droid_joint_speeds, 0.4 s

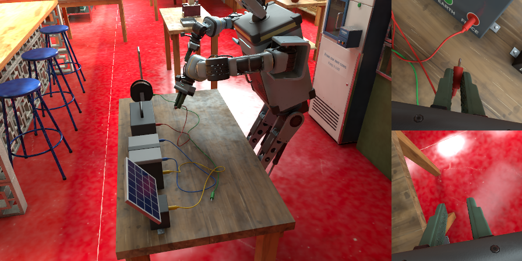R joints 134 102 -117 132 -112 72 -137, 376 -460 168, 43 -6 -90, -15 -99 -1, 30. L joints 113 16 -109 103 61 -87 119, 518 82 119, 47 25 -85, 46 -89 -1, 13. Torso joints 462. Base. Camera 705 1582 903, -15 -84 -53, -98 20 -3

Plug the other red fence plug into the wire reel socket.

[0.01, 0.00, 0.01, 0.00, 0.01, 0.01, 0.00, 0.73, -0.02, -0.43, 0.07, -0.61, 0.00, 0.44, -0.83, 1.00, -0.002, 0.000, 0.000, 0.000]
